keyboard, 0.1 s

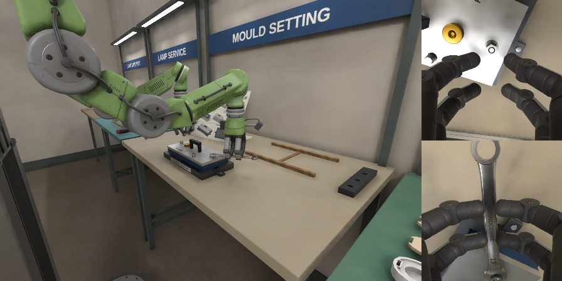R 79 266 662, 1 100 3, -34 3 -94, 7, tips 18 -13 130, 18 10 130, -18 11 131, -18 -12 131. L -133 218 880, -1 100 0, -84 -1 54, 23, tips 19 19 146, 18 -20 147, -18 -19 146, -18 19 147. Base. Camera 325, -1 29 96, 100 3 0

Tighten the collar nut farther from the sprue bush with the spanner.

R> a2 s4 e4 x7 L> x1
